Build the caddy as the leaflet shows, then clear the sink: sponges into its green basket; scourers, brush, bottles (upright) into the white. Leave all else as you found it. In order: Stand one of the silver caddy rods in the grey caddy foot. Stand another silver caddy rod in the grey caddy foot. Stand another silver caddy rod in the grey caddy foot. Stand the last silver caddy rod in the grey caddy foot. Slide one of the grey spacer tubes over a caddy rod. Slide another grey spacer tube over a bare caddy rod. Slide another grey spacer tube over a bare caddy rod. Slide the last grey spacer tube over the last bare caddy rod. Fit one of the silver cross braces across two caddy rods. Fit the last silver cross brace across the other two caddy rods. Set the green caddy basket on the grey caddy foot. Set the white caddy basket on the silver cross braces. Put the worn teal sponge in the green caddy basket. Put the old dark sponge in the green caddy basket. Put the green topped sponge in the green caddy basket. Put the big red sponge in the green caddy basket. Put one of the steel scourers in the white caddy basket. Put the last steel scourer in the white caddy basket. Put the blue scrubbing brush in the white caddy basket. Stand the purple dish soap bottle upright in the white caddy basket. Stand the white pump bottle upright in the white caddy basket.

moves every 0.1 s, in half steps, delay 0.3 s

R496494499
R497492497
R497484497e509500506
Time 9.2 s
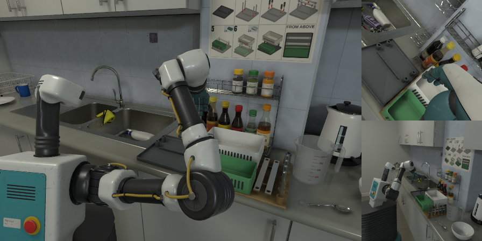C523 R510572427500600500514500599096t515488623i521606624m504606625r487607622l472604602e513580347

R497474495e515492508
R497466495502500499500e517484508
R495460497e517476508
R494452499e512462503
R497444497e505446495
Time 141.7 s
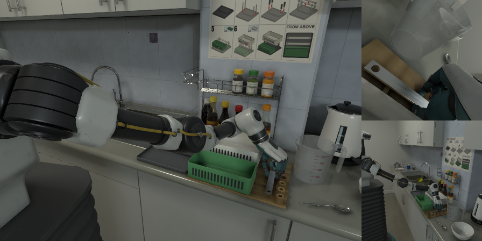C523 R584625424496599491590500456006t515531624i515562625m507543573r490540565l478539558e502566386

R484410506500494502500m500500497r500500497l500500498
R470398522501484502500m500500497r500501497l500500498
R449400541503472503500
R429414557503462505500m500500497r500501498l500501498
R412430567501454504500
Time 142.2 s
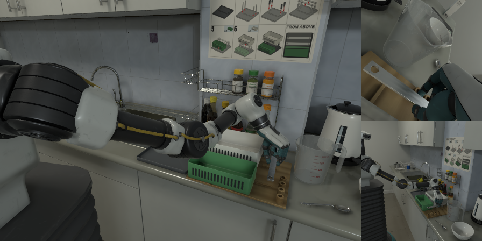C523 R582609425496599491591500458006t515532624i515562625m507544568r490540560l479540554e503568383

R403450571501450504500
R394466571501448506500m500501498r499501499l500501499
R391478566499448506500
R388486562499446504500
R383494560499446504500r500501499
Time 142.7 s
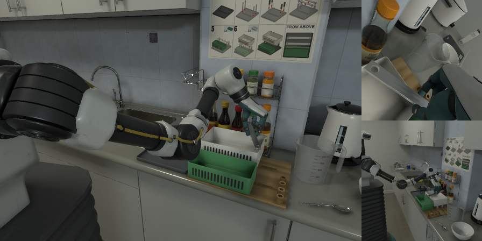C523 R563589440496600491600504493006t515532624i515562625m507544564r490541557l479541552e497571386

R380500555499444504500
R381504552500444502500
R379508549500444500500
R379510549502444499500
R382512548505444497500
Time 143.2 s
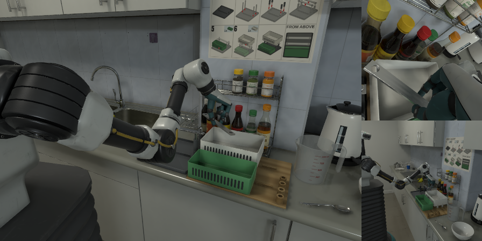C523 R533587457497599488590508542006t515532624i515562625m507545563r490542556l478542551e480578392

R384514548507444496500
R404520541510454494500
R443528525507472496500
R475526510504488499500
R491512502502496500500
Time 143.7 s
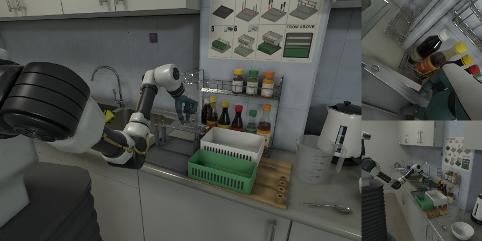C523 R502591471506599491557504582006t515532624i515562625m507545563r490542556l478542551e459583394

R498500500
hold
hold
hold
hold
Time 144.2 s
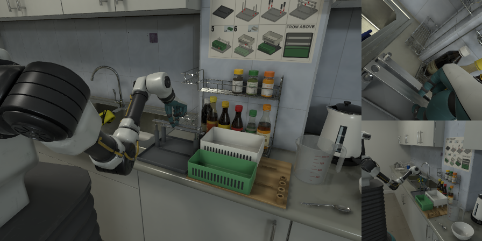C523 R494596475509599495545500589006t515532624i515562625m507545563r490542556l478542551e453586392

R498498500
hold
hold
hold
R499498498
R499504498
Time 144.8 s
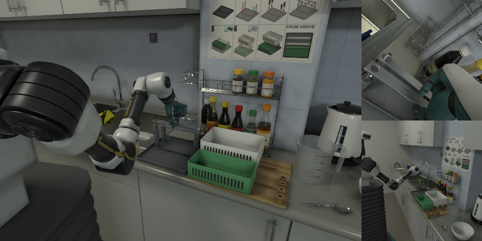C523 R494596475509599495546500589006t515532624i515562625m507545563r490542556l478542551e454586392

R499508498
R499508498
R499506498
R499506498
R498508500
R496508499
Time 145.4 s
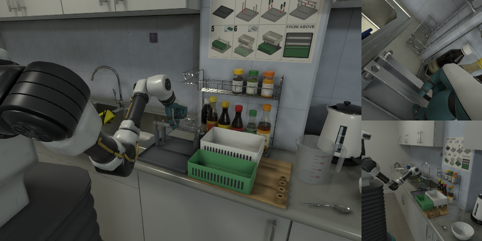C523 R495598475509599495546500589006t515532624i515562625m507545563r490542556l478542551e454587391

R497508497
R497506497
hold
hold
R498496500
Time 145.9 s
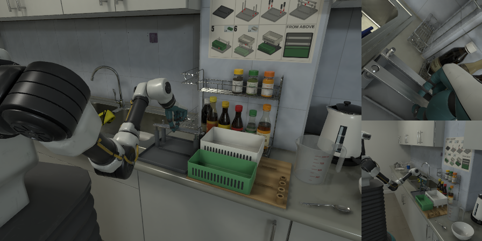C523 R495602475509599495546500589006t515532624i515562625m507545563r490542556l478542551e453588390

hold
R498498500
R498508500
R496518499500500502500
R496520499
R498514500
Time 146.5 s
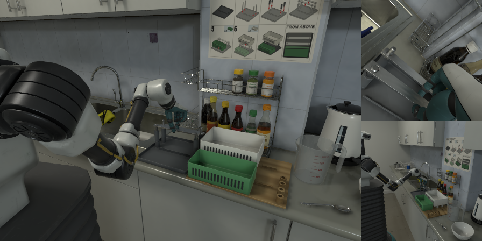C523 R495602475509599495546500589006t515532624i515562625m507545563r490542556l478542551e453588390

hold
hold
hold
Rt501509497i502491497
Rt500502499i500498499
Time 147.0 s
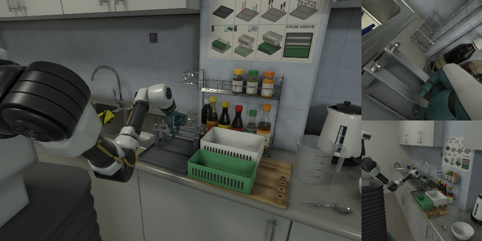C523 R494607476508600495546501589006t515532624i515562625m507545563r490542556l478542551e454589388

Rt500498500i500502500
Rt500497500i499503500
hold
hold
R499490498i500501500m500499503r500499502l500499501
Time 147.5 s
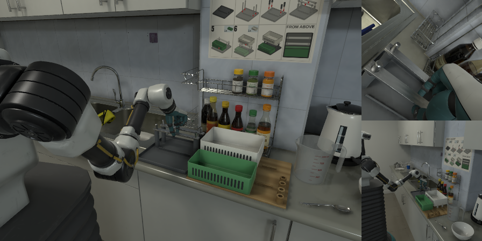C523 R494607475508600495546501589009t515530624i515563625m507545563r490542556l478542551e454589388

R499468498m500500504r500499504l500499503
R508448494502502500500m500497506r500497505l501497504
R533444483m499499506r500499506l501499505
R563454468504500501500m499500504
R585466455508500502500m499501504r500501503l500500503
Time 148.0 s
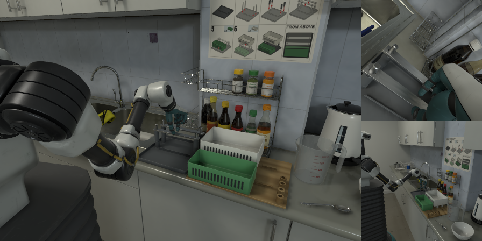C523 R495603475508600495546501589011t515528624i515566625m507544566r490541559l478540553e454589389

R592476442510500500500m500501504r500500502
R584492434513502499500m500500502r500500502l500500502
R569502434511504497500m500501502
R549504448507502496500m500500501r500500501
R531502464
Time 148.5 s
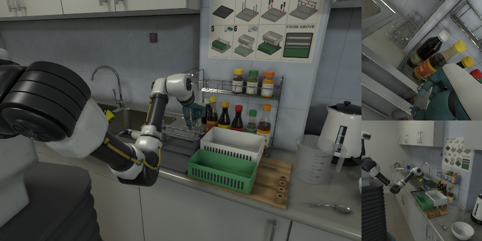C523 R515594465507600502546495588011t515528624i515566625m506543573r490540565l478539558e471590384

R512500482
hold
hold
hold
B500505495
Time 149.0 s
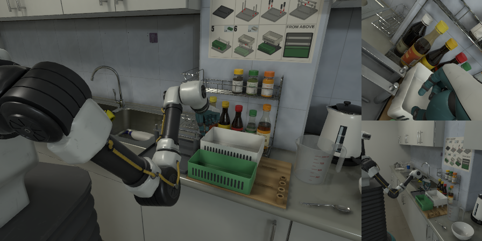C523 R525595455509599506547490588011t515528624i515566625m506543574r490540566l478539559e485593369

B499517484
B498531470
B497543459
B498551452
B498554449
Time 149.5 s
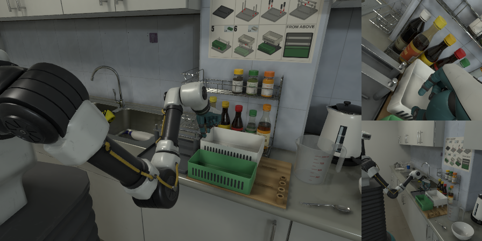C523 R525596452509599506550491586011t515528624i515566625m506543574r490540566l478539559e483593368

B498551451
B498545457
B498533468
B499519482
hold
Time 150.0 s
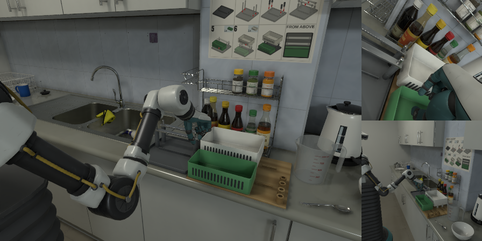C523 R514595435511599504565490576011t515528624i515566625m506543574r490540566l478539559e460593359

hold
hold
hold
hold
R491492502500500498500
